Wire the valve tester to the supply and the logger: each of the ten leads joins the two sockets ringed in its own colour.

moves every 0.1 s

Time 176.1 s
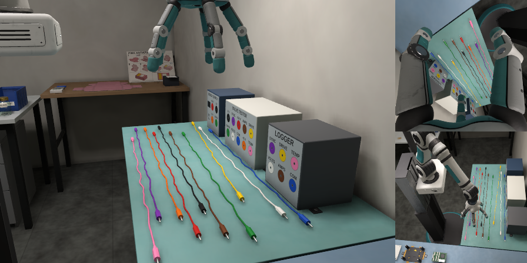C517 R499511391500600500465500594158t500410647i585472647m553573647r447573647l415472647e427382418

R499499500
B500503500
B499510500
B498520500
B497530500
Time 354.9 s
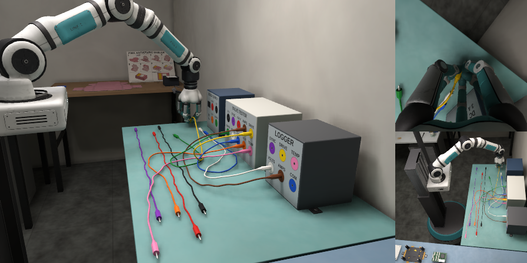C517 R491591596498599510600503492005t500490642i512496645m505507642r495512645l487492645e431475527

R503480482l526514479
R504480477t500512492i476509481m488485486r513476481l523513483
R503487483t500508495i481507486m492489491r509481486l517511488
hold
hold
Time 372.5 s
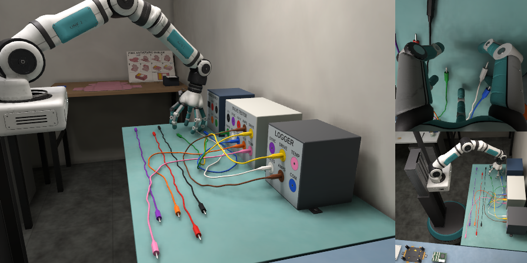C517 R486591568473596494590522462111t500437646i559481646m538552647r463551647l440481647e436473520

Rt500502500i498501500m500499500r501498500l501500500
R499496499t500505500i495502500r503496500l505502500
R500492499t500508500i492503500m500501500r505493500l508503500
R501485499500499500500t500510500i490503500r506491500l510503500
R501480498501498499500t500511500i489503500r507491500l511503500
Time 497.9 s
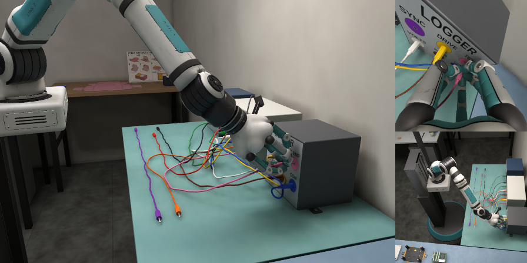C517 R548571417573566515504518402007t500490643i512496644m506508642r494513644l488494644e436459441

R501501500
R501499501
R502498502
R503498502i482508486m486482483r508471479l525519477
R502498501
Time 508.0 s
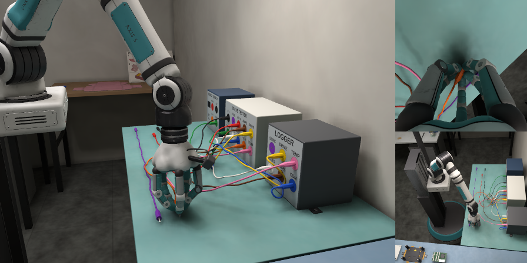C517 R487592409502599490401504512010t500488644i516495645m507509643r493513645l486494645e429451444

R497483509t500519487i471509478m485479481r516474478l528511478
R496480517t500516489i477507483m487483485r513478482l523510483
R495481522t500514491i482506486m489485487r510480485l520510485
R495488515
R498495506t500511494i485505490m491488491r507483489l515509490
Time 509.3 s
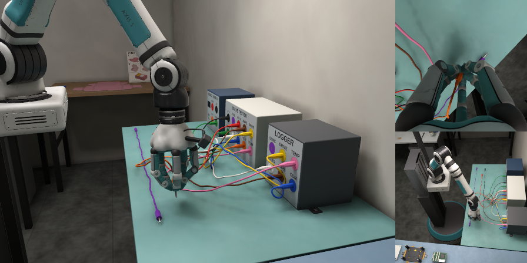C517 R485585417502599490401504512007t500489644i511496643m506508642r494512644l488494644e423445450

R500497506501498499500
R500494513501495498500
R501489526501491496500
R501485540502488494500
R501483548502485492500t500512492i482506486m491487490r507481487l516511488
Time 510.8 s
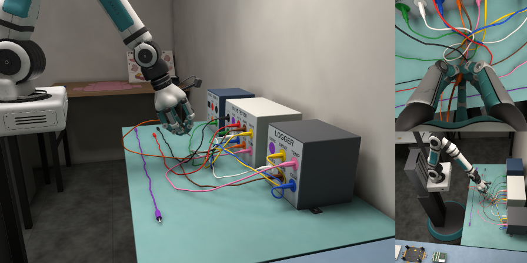C517 R489571487541591507433535434007t500490643i510497643m506508642r494512644l488494644e403432475

R502498555495476490500i475508477m488482484r510475481l522515482
R503500555495476489500
R503500556495477489500
R504501558495478488500
R505502558496479488500
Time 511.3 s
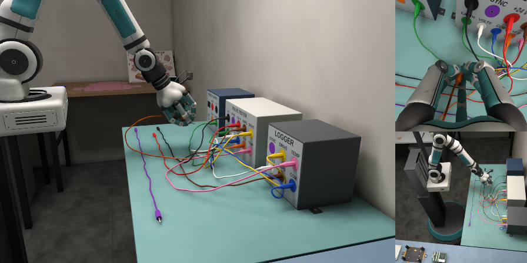C517 R491571516553583518475535410007t500490643i510497642m506508642r494512644l488494644e406434484

R505504557497481488500
R506506556498484487500t501516489i474508476m488482485r509475482
R508508555498489487500
R509509554499493487500
R511510553500496486500
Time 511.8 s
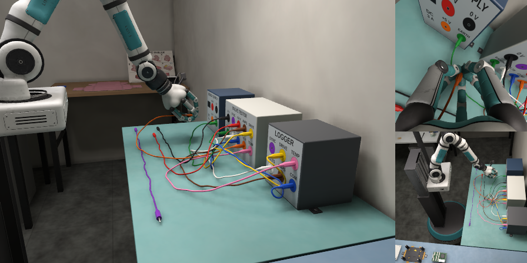C517 R495575547565571528507532405007t500490643i510497642m506508642r494512644l488494644e414442500

R512512552500499486500
R513513549499502486500
R513514545499504486500
R510511534499504488500t501516489i474509475r508474482l521516482
R507507522500504492500
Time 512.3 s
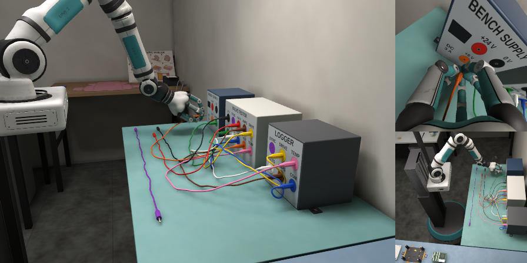C517 R503581572581553524511527404007t500490643i510497642m506508642r494512644l488494644e420458521

R504503510501502496500
hold
hold
Rt501516489i473508474m489482485
hold
hold
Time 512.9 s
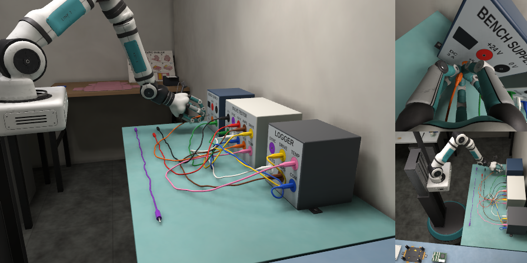C517 R504582575584550523510527404007t500490643i510497642m506508642r493512644l488495644e420461524

hold
hold
R500498498
hold
Rt501516489i473509473m489482486l521517483
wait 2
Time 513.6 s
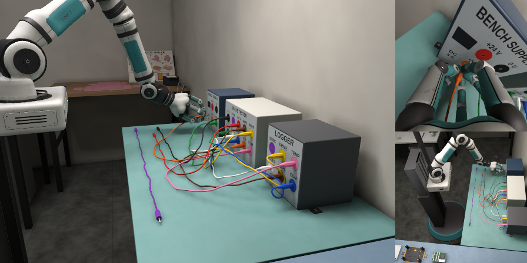C517 R504582575584550523510527404007t500490643i510497642m506508642r493512644l488495644e420461524

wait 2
Ri472509472r508474482
R501499498
R506501493499501503500
R509504490498501505500
R508505493
R506505496
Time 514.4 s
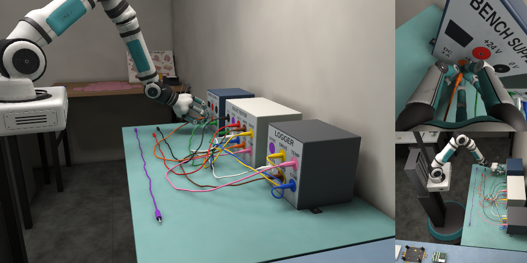C517 R507584572581554521508526404007t500490643i510497642m506508642r493512644l488495644e422461522

R503503498
R502502499
R502502498
Rt501515490i472509471m490482486r507474482
R503499499
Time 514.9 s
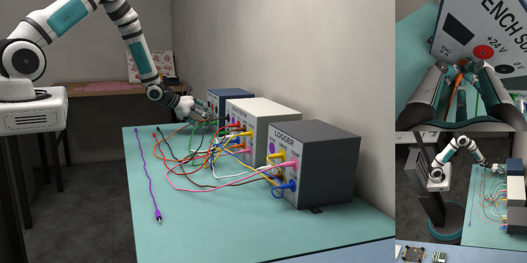C517 R508586572581554521508526404007t500490643i510497642m506508642r493512645l488495644e424462523

R503498500
R503498500
R503498500
hold
hold
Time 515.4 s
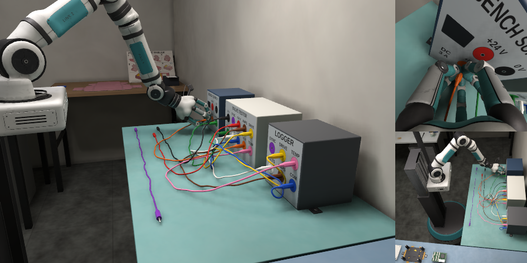C517 R509586572581554521508526404007t500490643i510497642m506508642r493512645l487495644e424463523

R501499499502500493500
R500500499503500487500t501521484i466510461m485476478r514468472l529519472
R499500499504500484500t500523483i465511458m484474476r515467470l531519470
R499499499504500483500t500523482i465511457m484474475r515467469l531519469
R499499499505500483500l531519470
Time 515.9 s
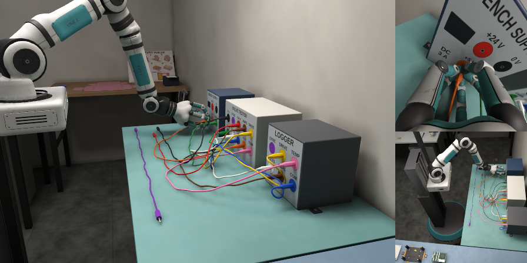C517 R509587572591533524514528405006t500490643i510497642m506508642r493511644l488495644e426470528

R500498499504500485500
R503496500502500493500
R506494501500500502500
R509494501
R511495502500501501500
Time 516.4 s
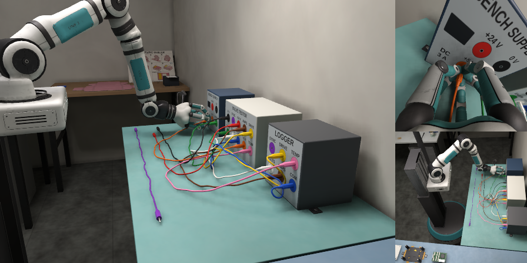C517 R510586572593528524516529406006t500491643i509497642m505509642r493511644l488496643e427474530

R514496503
R515497503t500524481i470509471m481473470r521470467l535511467
R519497504501500499500
R521497505
hold
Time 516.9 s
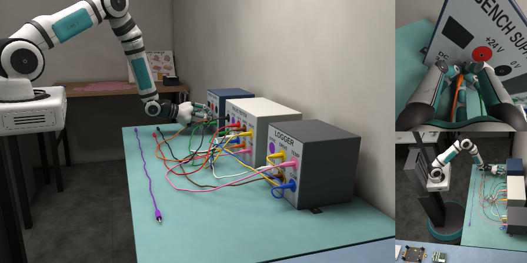C517 R512586573593529524516528405006t500491642i509498642m505509641r494512643l489495643e428474529

Rt500523482l533513468
hold
R517498503
R515498503
R509498501
R501498500500500500500
R499498499
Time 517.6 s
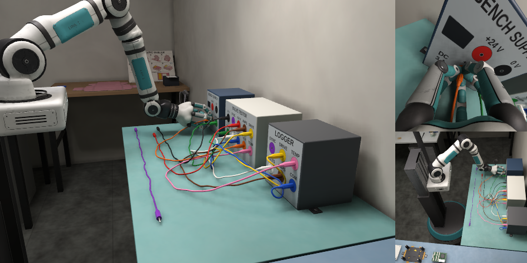C517 R512586573593529524516528405005t500491642i509498642m506509641r494511643l489495643e428474529

R499498499
hold
hold
Rt500513492i483505487m489485488r512482486l519507487
R499498499t500500499i499500500m500499500r500499500l501500500
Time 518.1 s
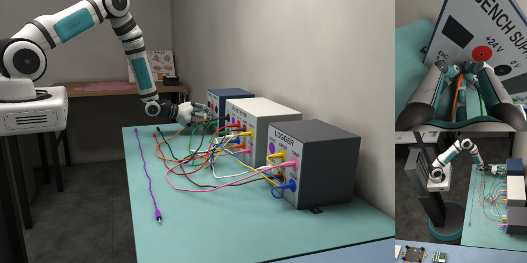C517 R512586573593529524516528405006t500490643i510498642m506509642r494512644l489495644e428473529

R497498499t500499500i501500500m500501500r500501500l499500500
R496497498r500500499
R491494497t500500499i500500499m500500499r500500499
R485491495i501499500m500500499l500500499
R480485494499500500500t500496500i504498500m502502500r499501499l498499499
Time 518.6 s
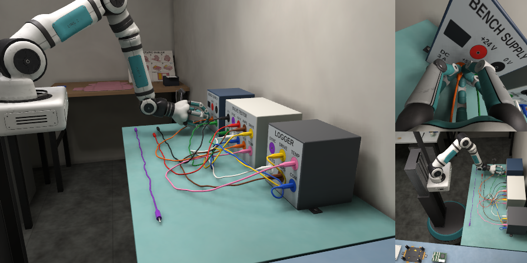C517 R508584572593529524516528405012t500488643i511497643m507510642r492516645l485493645e425471529

R476482493497498501500t500497500r499500498l498500498
R473482494494495503500t500496501i504499501m502502501r498501500
R471485494490492506500t500494502i506498502m503504502r496503501l495500501
R470488496486488508500t500493503i506498503m504505503r496503502l495500503
R470490497485485508500t500494503i506498503m504505503l495500503
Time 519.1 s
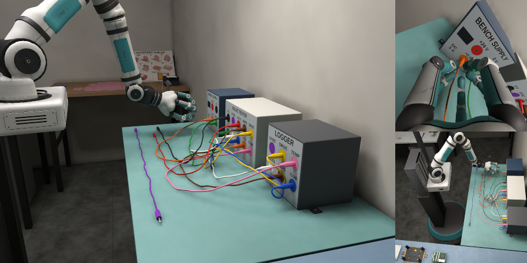C517 R492576570585542532529513405025t500480645i519494645m511516644r488518645l480493645e416456522

R472493498484483508500i504498502m503504502
R475495499484482509500t500498501r498501501
R477497499484482509500t500498500m501502501l498499501
R479498500485482508500r499501501
R481499500485482508500
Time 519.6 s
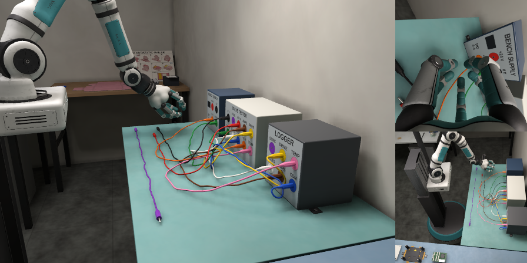C517 R478575570565564541558493419031t500476646i522493646m514519646r486519646l477492646e409444511

R482500501485482509500
R483501502485482509500
R484502502486482510500
R484504502486483512500
R485504502486484513500
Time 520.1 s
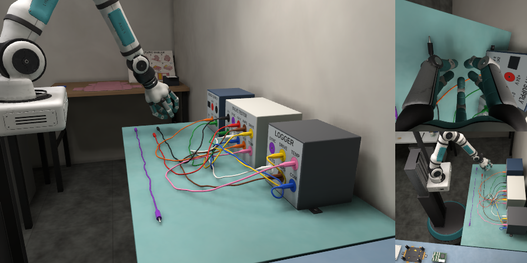C517 R468578572537585537583488446032t500476646i522493646m514519646r486519647l477492647e406440505

R485504502486484514500
R487504502487484514500
R488503502487483512500
R489504501487482511500
R490503501488482509500
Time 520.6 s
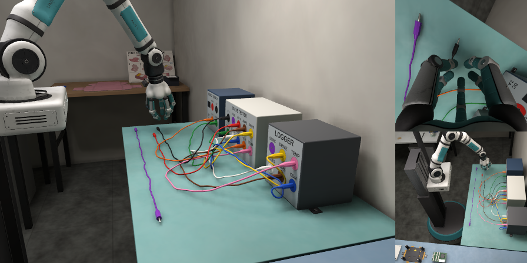C517 R461581572507598521597498477032t500476646i522493646m514519646r486519647l477492647e410443508

R492503501489483507500
R494501500492487505500
R496501499495492503500
hold
R499499499499499500500
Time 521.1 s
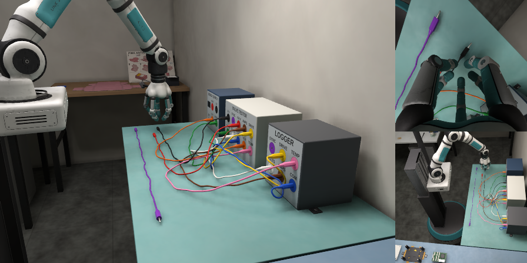C517 R459582573498599510600503494032t500476646i522493646m514519646r486519647l477492647e412447513

hold
hold
hold
R498504502
R497510507
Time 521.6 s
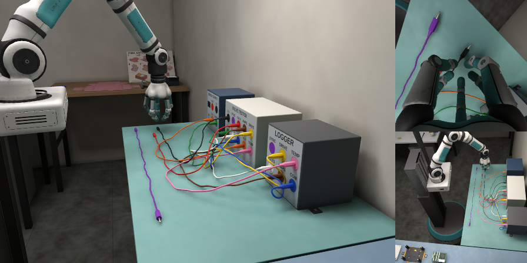C517 R458583574498599510600503494032t500476646i522493646m514519646r486519647l477492647e412447513

R495518512500499500500
R493523514
R494521512501499500500
R496515507
R498509503
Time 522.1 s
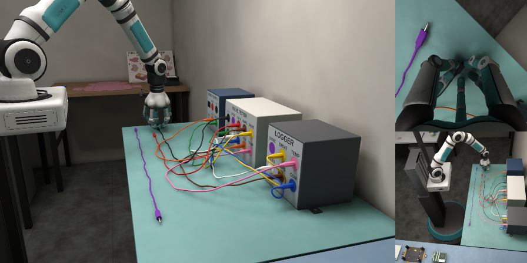C517 R456593580497599510600503496032t500476646i522493646m514519646r486519647l477492647e415454521

R499507500
R499505499
R499503499t500501500i499500500m499499500r501499500l502501500
R499501500t500504500i496501500m498496500r503496500l505502500
R499500501
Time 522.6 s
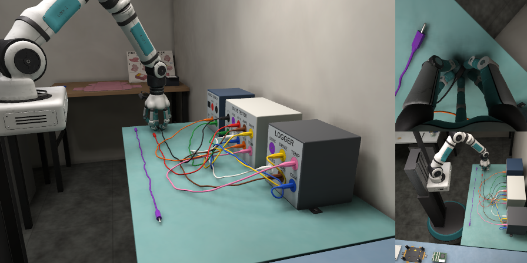C517 R456595580497599510600503496029t500477646i521493646m513518646r487518647l479493647e416455522

R498500502t500504500m497496500r503496500l505502500
R498500502t500504500i496501500m497496500r501499499l501500499
Rt500504500r500499499
Rt500503500i496501500l500500499
R500497498t500500499i499501499m499498498r503495498l505502498
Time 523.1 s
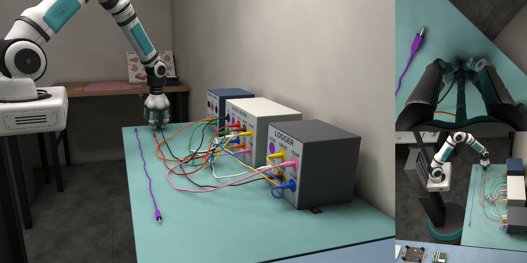C517 R455595581497599511600503496020t500484646i517494646m509513647r488517647l480493647e415456522

R500495498
R500495499t500500499i499501499m499498499l506503498
R499497499t500501500m499499500r502496499
hold
hold
